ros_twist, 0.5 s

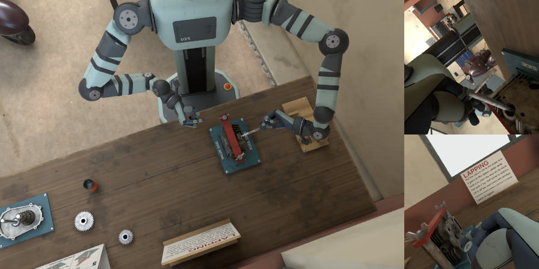R 378 -15 100, 28 94 -17, 96 -29 -1, 0, tips 17 37 67, 15 40 104, 5 37 62, -8 34 55. L 449 198 142, 18 -94 -28, 98 16 9, 0, tips 12 -52 97, 19 -36 103, 4 -25 95, -9 -37 47. Base. Camera 834 -45 1335, -31 2 -95, 13 99 -2

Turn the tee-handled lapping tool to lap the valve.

right_twist: {linear: {x: 0.001, y: 0.000, z: 0.000}, angular: {x: 0.00, y: 0.00, z: 0.00}}
right_gripper: {position: 0.000}
right_thumb: {thumb_x: 0.000, thumb_y: 0.000, thumb_z: 0.000}
right_index: {index_x: 0.000, index_y: 0.000, index_z: 0.000}
right_middle: {middle_x: 0.000, middle_y: 0.000, middle_z: 0.000}
right_ring: {ring_x: 0.000, ring_y: 0.000, ring_z: 0.000}
left_twist: {linear: {x: -0.024, y: -0.005, z: -0.002}, angular: {x: 0.23, y: -1.12, z: -0.34}}
left_gripper: {position: 0.000}
left_thumb: {thumb_x: 0.000, thumb_y: 0.000, thumb_z: 0.000}
left_index: {index_x: 0.000, index_y: 0.000, index_z: 0.000}
left_middle: {middle_x: 0.000, middle_y: 0.000, middle_z: 0.000}
left_ring: {ring_x: 0.000, ring_y: 0.000, ring_z: 0.000}
cmd_vel: {linear: {x: 0.000, y: 0.000}, angular: {z: 0.000}}
